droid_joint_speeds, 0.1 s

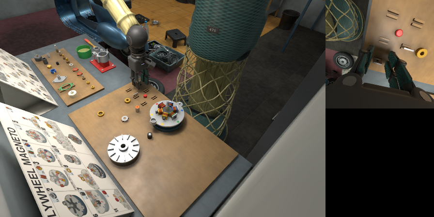R joints 128 47 34 135 -88 -54 4, 519 -219 46, 0 0 -100, 95 -33 0, 40. Torso joints 683. Base. Camera 1115 207 655, -60 -30 -74, -48 88 3

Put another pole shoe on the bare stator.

[-0.01, 0.00, -0.01, 0.00, -0.01, 0.01, 0.00, 0.64, 0.000, 0.000, 0.000, 0.00]
